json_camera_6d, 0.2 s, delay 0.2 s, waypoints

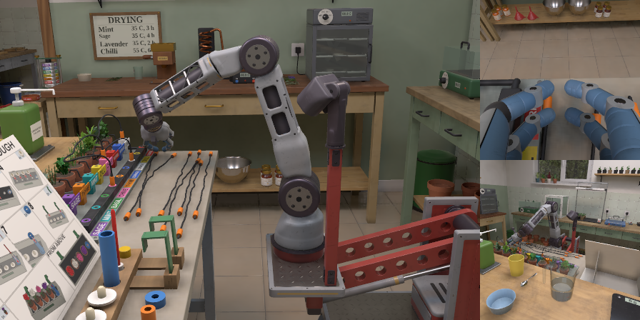R -279 -56 1698, 0 38 92, 100 -1 0, 11, tips 18 -14 146, 18 13 146, -18 13 146, -18 -14 147. Base. Camera 1295, -2 -95 -30
{"arm": {"position": [-0.279, -0.056, 1.698], "rotation": [-0.008, -0.924, 0.382, 1.000, -0.008, 0.001], "gripper": 0.011, "thumb": [0.018, -0.014, 0.146], "index": [0.018, 0.013, 0.146], "middle": [-0.018, 0.013, 0.146], "ring": [-0.018, -0.014, 0.147]}, "base": [0.000, 0.000, 0.000]}

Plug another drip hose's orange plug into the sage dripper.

{"arm": {"position": [-0.289, -0.069, 1.683], "rotation": [-0.007, -0.924, 0.383, 1.000, -0.008, 0.001], "gripper": 0.025, "thumb": [0.018, -0.021, 0.146], "index": [0.018, 0.020, 0.146], "middle": [-0.018, 0.021, 0.147], "ring": [-0.018, -0.021, 0.147]}, "base": [0.000, 0.000, 0.000]}
